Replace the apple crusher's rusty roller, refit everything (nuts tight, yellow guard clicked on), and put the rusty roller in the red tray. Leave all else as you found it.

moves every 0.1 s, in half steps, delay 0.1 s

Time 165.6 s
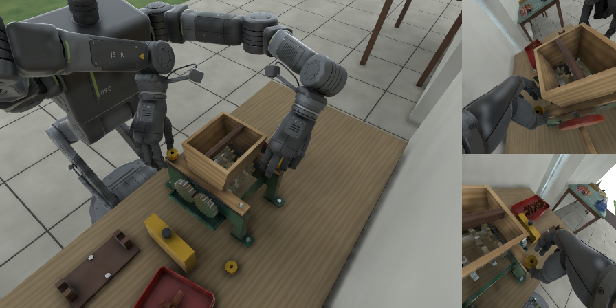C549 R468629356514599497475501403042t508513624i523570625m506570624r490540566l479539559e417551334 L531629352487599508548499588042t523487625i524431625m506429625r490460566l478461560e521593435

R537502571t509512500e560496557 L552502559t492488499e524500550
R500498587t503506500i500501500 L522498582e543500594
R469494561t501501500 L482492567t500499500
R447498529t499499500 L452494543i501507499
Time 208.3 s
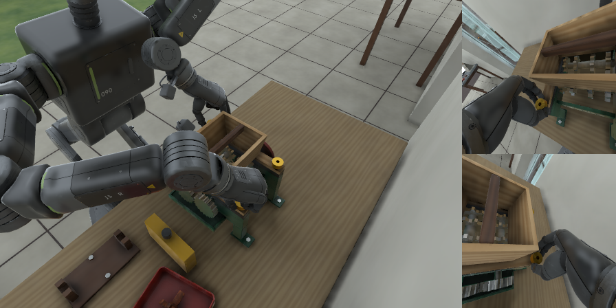C549 R510630327500600500594500534021t514529624i524566626m506563625r491541557l478541552e412596311 L492630389501600500400501491020t522471624i523435625m504437625r490459557l478459552e504547447

R498496503500468500500t500499500i500502500m500502500 L498498503500468500500t501501500i500497500m500498500
R499498502500468500500t500496500i500504500m500505500 L498498503500468500500t500504500i500495500m500496500
R506498494507468507500t500492500i500506500m500509500r500499503l500500502 L498498503500456500500t496508500i500494500m501491500r500501504l501502502
R512498486517468514500t501494500i500504500r500499506l501499505 L499498502500438500500t494507500i501496500m501493500l501501504
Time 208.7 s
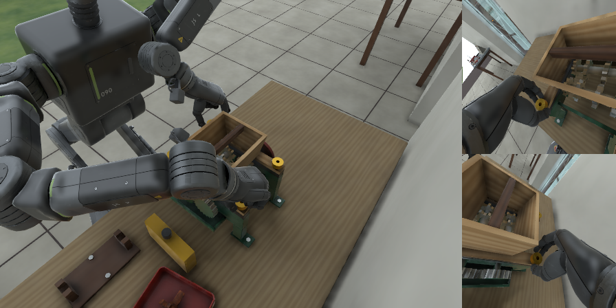C549 R510630328500600500584500554027t514526624i524569626m506567625r491541558l478540552e415598312 L492630389501600500405501470026t523473624i523431625m504434625r490459558l478459553e502547443

R522496493520472516500m500504500 L502500501500422500500t494504500m501495500l500501503
R533498512513484509500r499500504l500500503 L502500501500412500500t496501500m501499500r500500502l500500502
R523496537505494503500m500499500l500500502 L499498502500424500500r500500502l500500502
R485496555i499500500r500500502l500500502e481500485 L498496503500456500500
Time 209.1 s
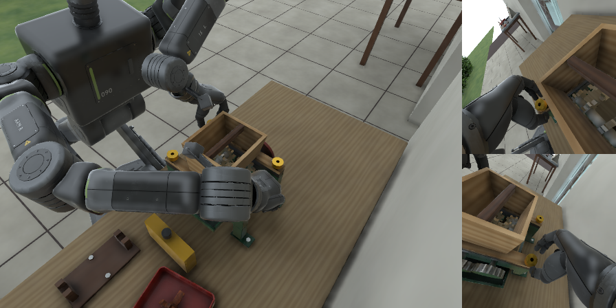C549 R515630328491599511575500566039t514519625i524572626m506573625r490540564l479539557e429598320 L492630389501600500433501426036t516479624i524428625m506428625r490460562l478461556e500549436

R448496542t502506500r500500502 Lt499500500r500500502l500500502
R425498493t508511500 Lr500500502l500500502
R438498449t506511499
R475500437t501502500
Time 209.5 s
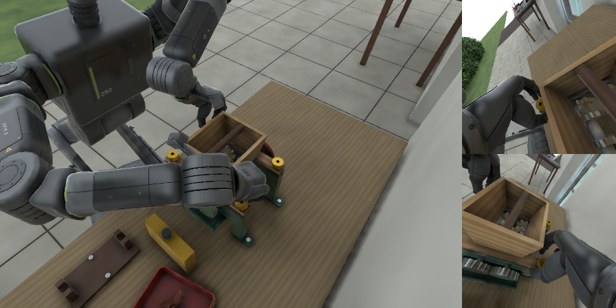C549 R505629330491599510575500566036t515521624i523572626m506573625r490540566l479539559e421599315 L491630389501600500443500418036t515479624i524428625m506428625r490460565l478461559e499550434

R513502448t500499500 L502500501
R536502447m497487498 Lr500500501
R547502469m496482497
R560502514i497495499m498482496
